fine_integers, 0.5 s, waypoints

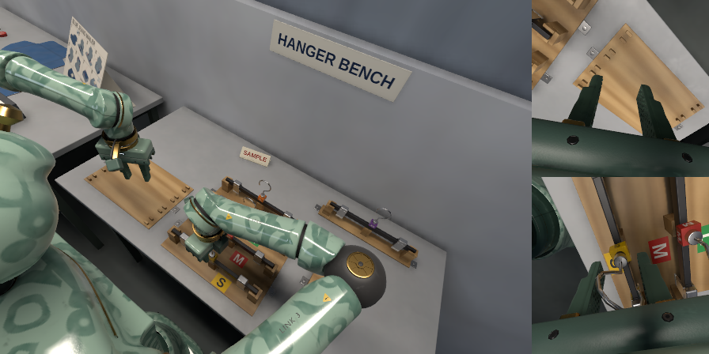R 355 -70 118, 1 0 -100, 100 -7 1, 38. L 373 201 210, 0 0 -100, -50 87 0, 40. Base. Camera 168 -259 751, 60 26 -76, 53 -83 14
35456,-7031,11837,22909,21419,76,3816,37345,20108,21017,8134,-30303,5,4021,0,0,0

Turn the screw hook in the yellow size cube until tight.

35454,-7026,11778,30337,8236,40,16,37342,20091,21022,8105,-30314,8,4021,23,-1,1
